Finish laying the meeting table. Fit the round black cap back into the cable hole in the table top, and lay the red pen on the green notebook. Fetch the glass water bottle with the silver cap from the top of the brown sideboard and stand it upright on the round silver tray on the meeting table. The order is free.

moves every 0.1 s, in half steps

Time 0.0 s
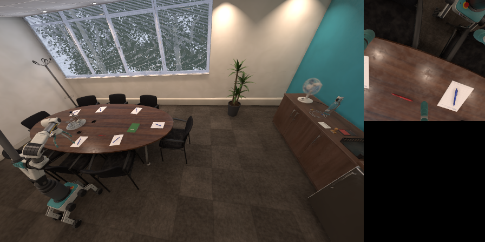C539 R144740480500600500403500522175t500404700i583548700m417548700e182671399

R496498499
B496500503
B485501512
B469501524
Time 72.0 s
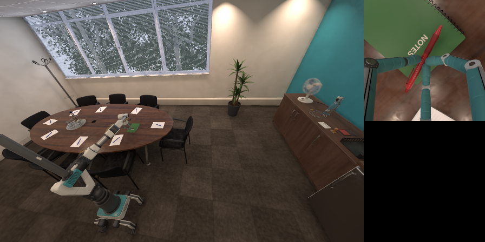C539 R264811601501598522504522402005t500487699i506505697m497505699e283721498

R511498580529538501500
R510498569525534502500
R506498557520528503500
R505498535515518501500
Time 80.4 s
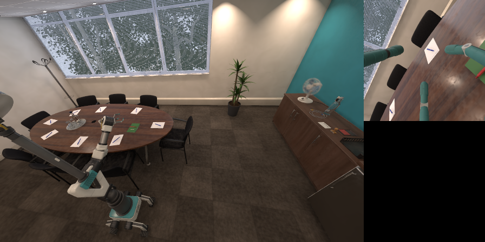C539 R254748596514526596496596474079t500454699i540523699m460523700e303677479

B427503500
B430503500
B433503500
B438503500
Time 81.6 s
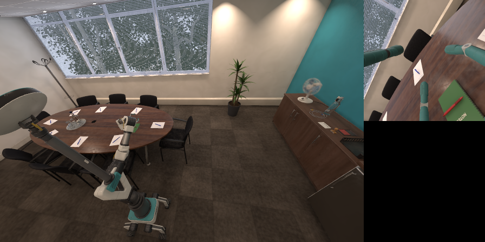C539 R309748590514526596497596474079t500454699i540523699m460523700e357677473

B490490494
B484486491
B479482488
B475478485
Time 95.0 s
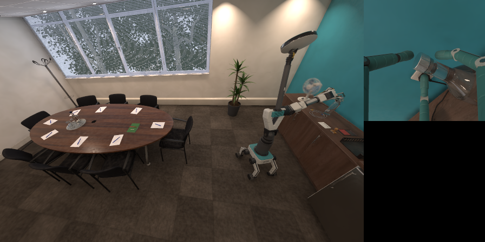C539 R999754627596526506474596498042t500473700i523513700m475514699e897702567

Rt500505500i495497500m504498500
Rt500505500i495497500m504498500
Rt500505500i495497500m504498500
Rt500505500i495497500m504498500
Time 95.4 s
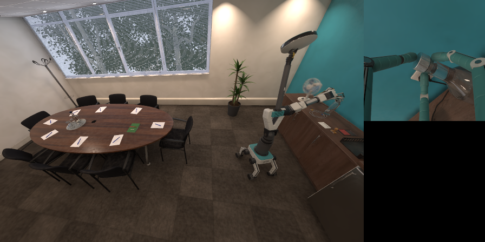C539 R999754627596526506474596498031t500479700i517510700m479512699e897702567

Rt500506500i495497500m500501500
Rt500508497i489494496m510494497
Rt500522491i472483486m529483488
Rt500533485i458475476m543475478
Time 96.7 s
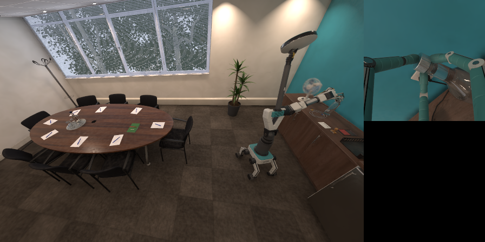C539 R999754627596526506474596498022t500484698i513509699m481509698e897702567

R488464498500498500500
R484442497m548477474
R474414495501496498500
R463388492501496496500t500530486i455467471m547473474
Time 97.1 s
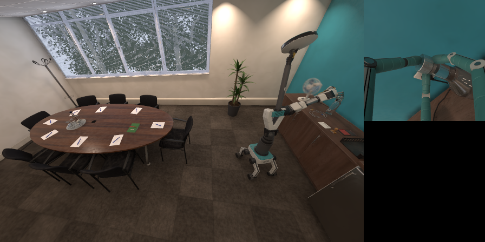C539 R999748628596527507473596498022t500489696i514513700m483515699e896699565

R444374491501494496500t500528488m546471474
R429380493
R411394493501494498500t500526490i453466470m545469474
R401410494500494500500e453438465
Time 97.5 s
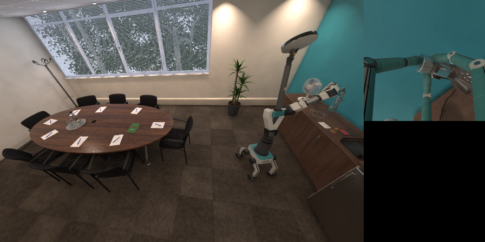C539 R999732627596526510474596497022t500488696i515512700m483515699e889688559

R393424493500494500500
R390434494t500528488i453468470e459456454
R386442495500494500500e473480438
R386444493e486504423
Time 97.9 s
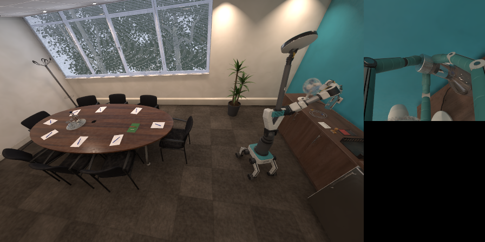C539 R999724627596527513474596497022t500488697i515512700m483514699e881679550

R384444492501494498500e495520416
R386444493501494498500e502532418
R396448494e507536429
R413454496501496498500t500527489i452468469e512540445
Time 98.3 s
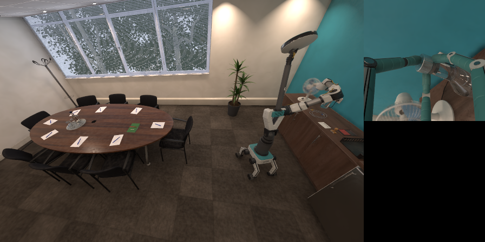C539 R989717627595526516474596496022t500488697i515512700m483514699e878681536

R434464496e517536463
R454474497e518532479
R472482497498498499500
hold
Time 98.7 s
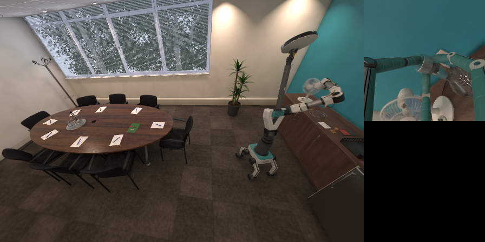C539 R983714627595526516474596496022t500488697i514512700m483514699e880686531

hold
R494490498501500498500
Rt500526489i452468468m546471473
hold
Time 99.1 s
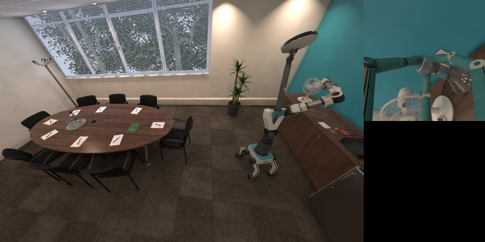C539 R983714627595526517474597495022t500488697i514512700m483514699e880686530

hold
hold
hold
R493488496
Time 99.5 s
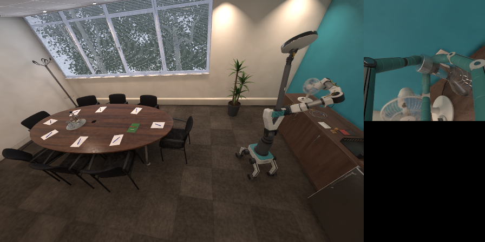C539 R983714627595526517474597496022t500488697i514512700m483514699e880686530

hold
hold
Rt500525490m547472473
hold
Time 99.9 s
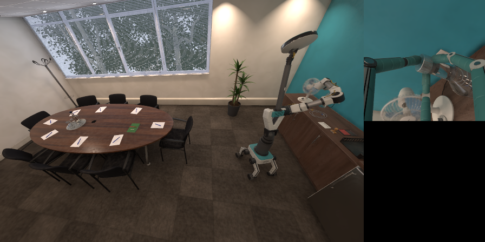C539 R983713627595526517474597496022t500488697i514512700m483514699e880686530

R495490496
hold
hold
hold
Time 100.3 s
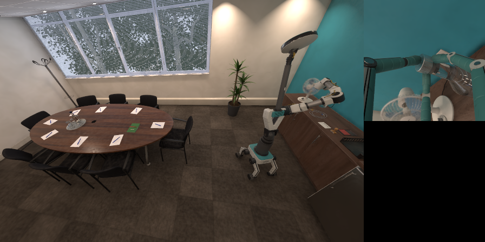C539 R983713627595526517474597496022t500488697i514512700m483514699e880686530

hold
Rt500525491i451469467 B500501501
B500504501
B500509502
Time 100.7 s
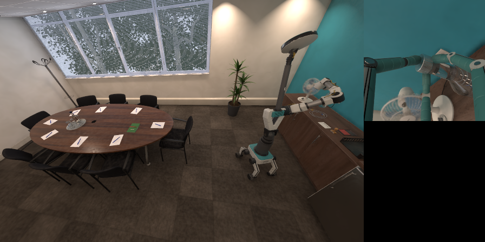C539 R982714627595526517474597495022t500488697i514512700m483514699e879686530

B499513504
B499517506
B499520506
B500524507
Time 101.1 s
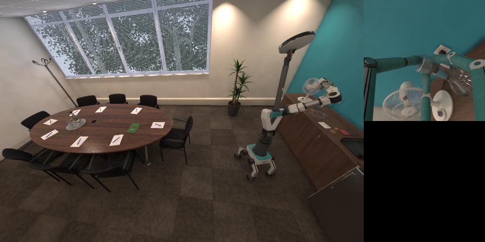C539 R974713629595526518475597495022t500488697i514512700m483514699e872685530

B499527508
B499531510
B498534511
B499537512
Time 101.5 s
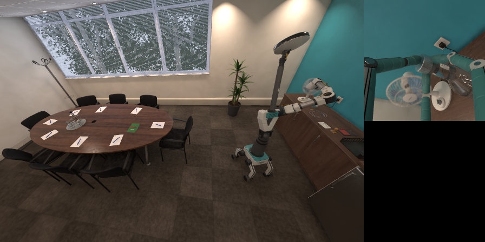C539 R960713632594526520475597494022t500488697i514512699m483514699e860685531

Rt501524491m548472472 B498540512
B498544513
B498547515
B498550516
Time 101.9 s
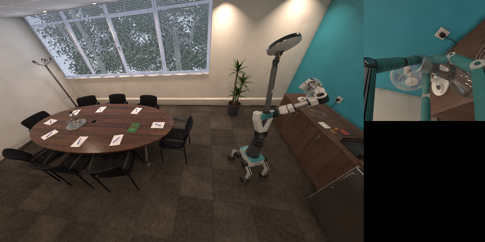C539 R936713637593526525475597493022t500488697i514512699m483514699e843685531

B498553516
B498556517
B497559518
B497562519
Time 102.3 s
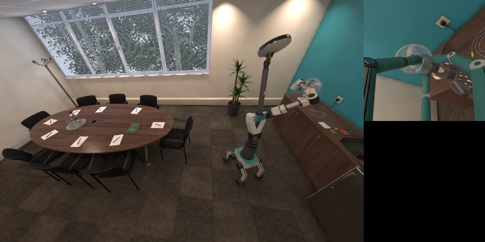C539 R908713641592526529475597492022t500488697i514512699m483514699e821685531

B497564520
B497566521
B496568521
Rt501524491i450469466 B497570521
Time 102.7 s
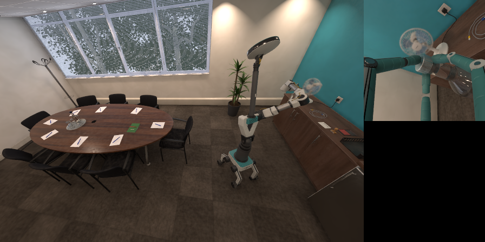C539 R879713644590526534476597491022t500488697i514512699m483514699e795685529

B497571522
B496573523
B496575524
B496577524
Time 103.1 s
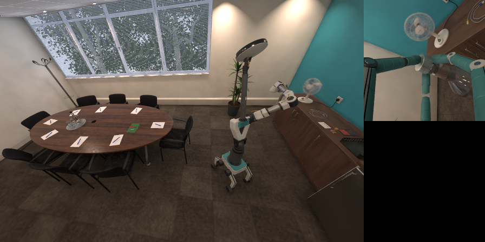C539 R838713645588526540477597489022t500488697i514512699m482514699e766686525

B496578524
B496579524
Rt501524491m549473471 B496580525
B496581525
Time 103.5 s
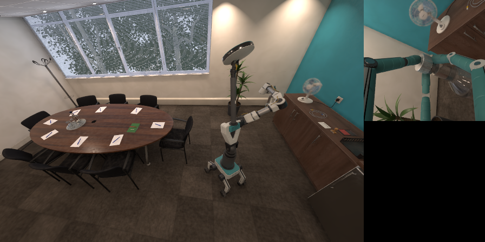C539 R798713643585526546477597488022t500488698i514512699m482514699e735686519

B495581525
B496581525
B496581526
B496582526
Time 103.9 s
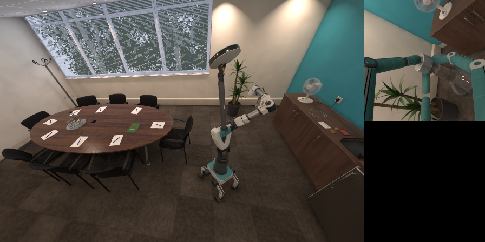C539 R757713639581526552478597486022t500488698i514512699m483514699e704686510

B495582525
B495582525
B496581525
B496580525
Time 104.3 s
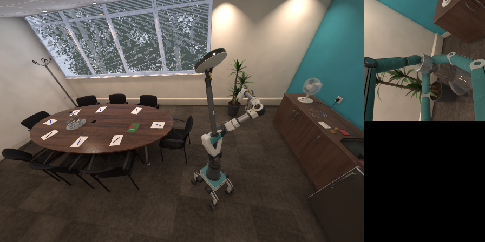C539 R717713631577526558479597485022t500488698i514512699m483514699e673686499

B496579525
B496578524
B496577524
B496576524
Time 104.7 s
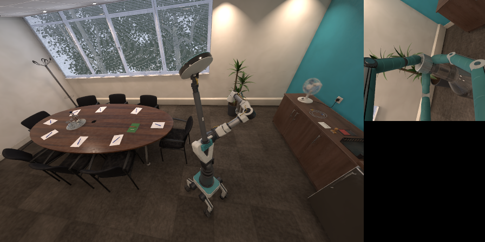C539 R684713622574526563480597483022t500488698i514512699m482514699e644686487

B496575523
B496573522
B497571522
B497569522
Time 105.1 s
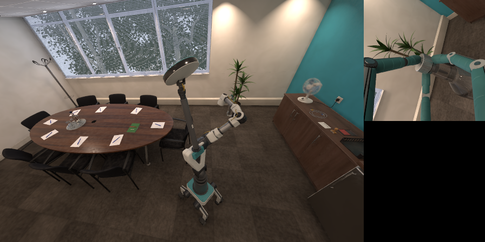C539 R649713611569526567482597482022t500488698i514512699m483514699e618686473

B497567521
B496565520
B497562519
B497560519
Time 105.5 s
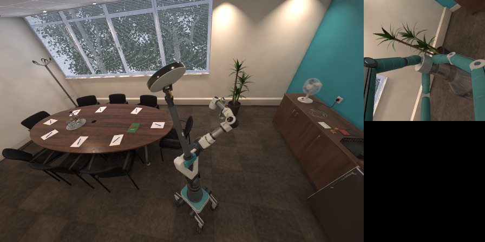C539 R615713597565526572483597481022t500488698i514512699m482514699e596686459

B498557518
B497555517
B498552516
B498549515
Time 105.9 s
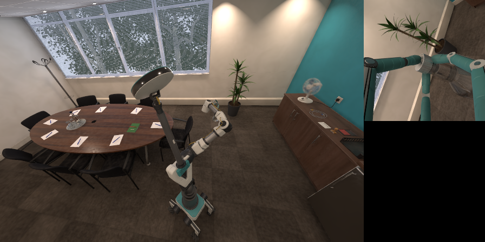C539 R590713586561526575484597480022t500488698i514512699m483514699e577686447

B498545514
B498542513
Rt501524491i450468465m550474471 B498539512
B499536511
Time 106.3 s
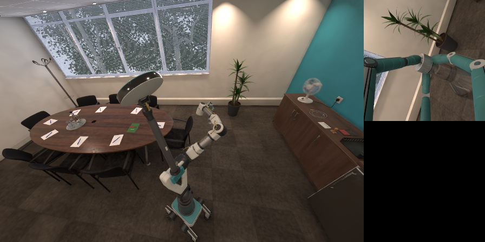C539 R572713576559526577484597479022t500488698i514512699m483514699e564686437

B499533510
B499529509
B499526508
B499522507
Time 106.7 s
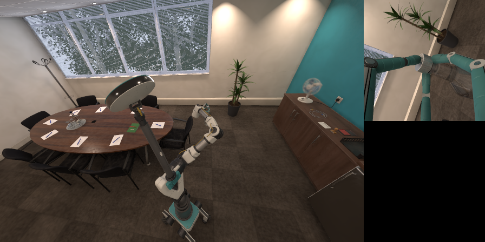C539 R559713569557526578485597479022t500488698i514512699m483514699e554686429

B499518506
B499514505
B500511503
B500507502
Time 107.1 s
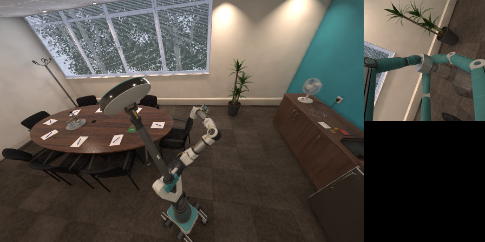C539 R553713566556526579485597479022t500488698i514512699m483514699e549686425

hold
B501501501
B504503501
B508506502
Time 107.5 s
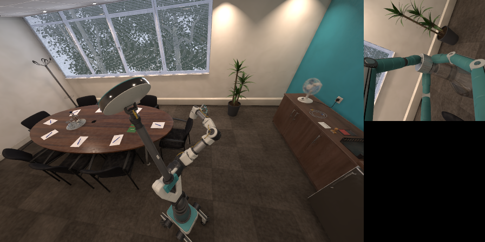C539 R552714567555526579485597479022t500488698i514512699m483514699e548686425

Rt501524491i449469465m549473471 B511509503
B515511504
B518514505
B522516506
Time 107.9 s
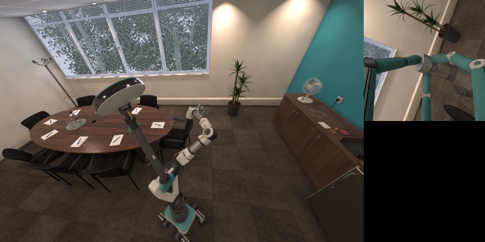C539 R541713567554526580485597479022t500488698i514512699m483514699e540686425

B525518507
B529521508
B532523509
Rt501524491i448470465m549472471 B535526509
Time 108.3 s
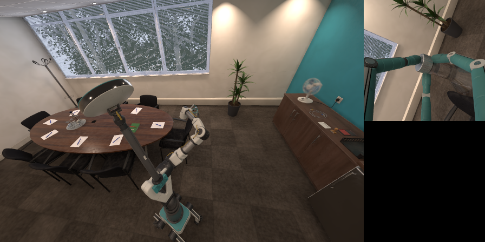C539 R521713569552526581486597478022t500488698i514512699m483514699e524686427

B538528510
B540530511
B543532512
B546534513
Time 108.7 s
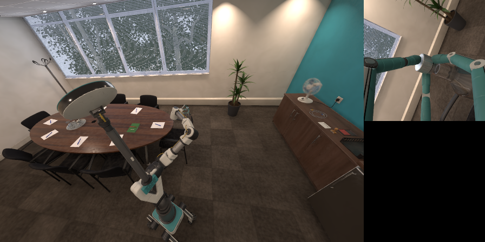C539 R496713570550526583487597478022t500488698i514512699m483514699e501686429

B549536513
B551538514
B553540515
B554541515
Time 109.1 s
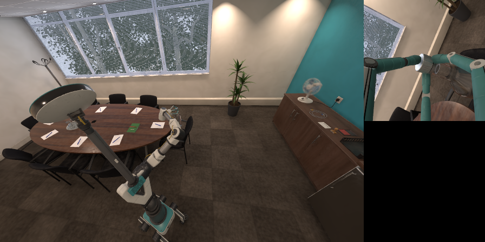C539 R457713571546526585488597477022t500488698i514512699m483514699e472686430

B556542515
B558543516
B560545517
B561546517
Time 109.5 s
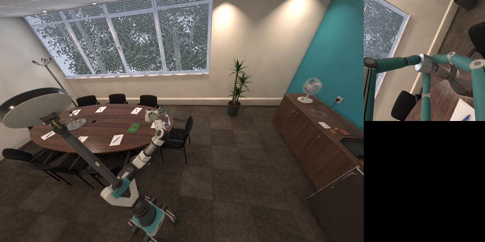C539 R422713571543526586489597477022t500488698i514512699m483514699e439686430

B562547517
B563547517
B564548518
B565549518
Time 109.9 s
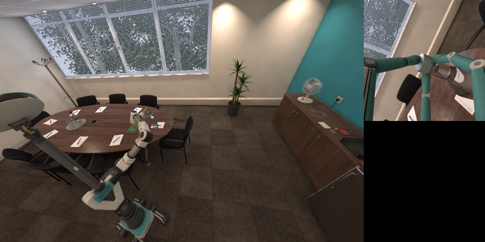C539 R373713568538526589490597476022t500488698i514512699m483514699e403686429

B565549518
B565549518
B564548518
B564548518
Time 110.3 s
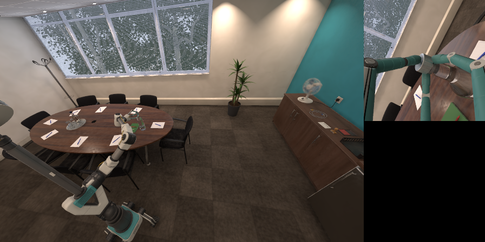C539 R329713562534526591491597476022t500488698i514512699m482514699e365686425

B564548518
B564548518
B563547517
B561546517
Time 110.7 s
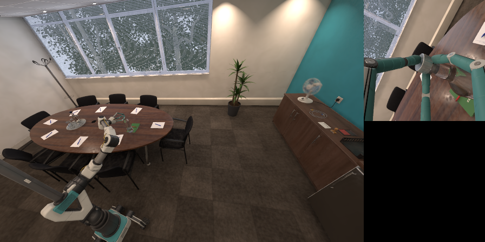C539 R291713556530526592492597475022t500488698i514512699m483514699e329686420

B560546516
B559545516
B558543516
B555541516
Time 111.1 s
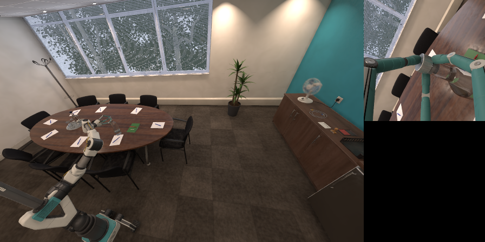C539 R246713546525526593494597475022t500488698i514512699m482514699e295686413

B553540515
B552539514
Rt501524491m550473470 B550537514
B547535513
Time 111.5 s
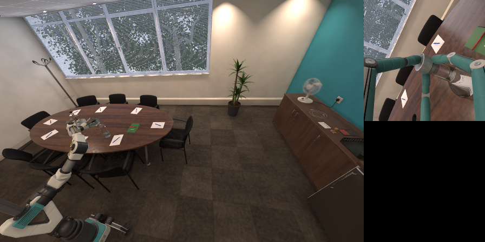C539 R212713537521526594495597475022t500488698i514512699m482514699e266686406

B544533512
B542531511
Ri450468465m551474470 B539529511
B536526510
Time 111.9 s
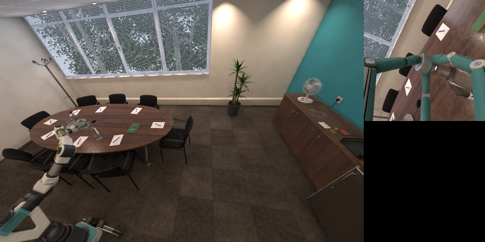C539 R185713529518526595495597475022t500488698i514512699m483514699e242686400

B533524509
B530522508
B526520507
B523517507
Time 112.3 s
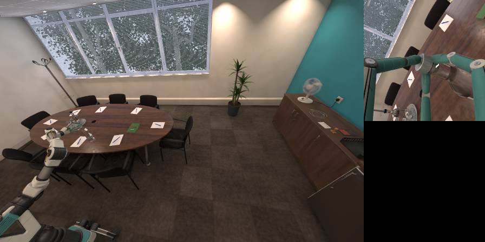C539 R167713523516526595496597475022t500488698i514512699m483514699e226686394

B520515506
B516512505
B513509503
B509506502
